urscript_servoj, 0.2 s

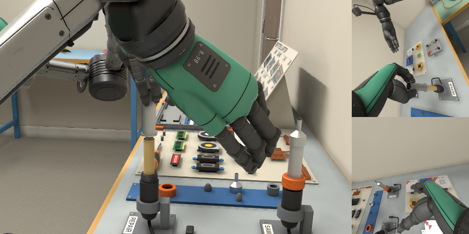R joints 66 62 -22 110 -96 85 -101, 537 -227 271, 4 75 -66, 88 -34 -33, 96, tips 15 -12 123, 21 106 124, 4 106 125, -13 107 122, -28 104 102. L joints 83 25 -43 119 69 -97 2, 445 -2 250, 27 9 -96, -34 94 -1, 15, tips 15 -31 125, 24 -60 125, 7 -62 126, -10 -42 56, -22 -42 51. Torso joints 180. Camera 479 -702 402, 2 96 -26, 100 -2 2
servoj([1.1550, 1.0829, -0.3807, 1.9145, -1.6704, 1.4876, -1.7564]) # right
rq_move(0) # right
set_thumb([0.015, -0.012, 0.123]) # right
set_index([0.021, 0.106, 0.124]) # right
set_middle([0.004, 0.106, 0.125]) # right
set_ring([-0.013, 0.107, 0.122]) # right
set_little([-0.028, 0.104, 0.102]) # right
servoj([1.4523, 0.4401, -0.7476, 2.0850, 1.2107, -1.6986, 0.0342]) # left
rq_move(216) # left
set_thumb([0.015, -0.031, 0.125]) # left
set_index([0.024, -0.060, 0.125]) # left
set_middle([0.007, -0.062, 0.126]) # left
set_ring([-0.010, -0.042, 0.056]) # left
set_little([-0.022, -0.042, 0.051]) # left
set_torso([0.180])

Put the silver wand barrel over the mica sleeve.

servoj([1.4359, 0.4493, -0.7549, 2.1024, 1.1947, -1.6865, 0.0330]) # left
rq_move(254) # left
set_thumb([0.016, -0.046, 0.120]) # left
set_index([0.023, -0.054, 0.124]) # left
set_middle([0.006, -0.054, 0.123]) # left
set_ring([-0.011, -0.042, 0.056]) # left
set_little([-0.022, -0.042, 0.050]) # left
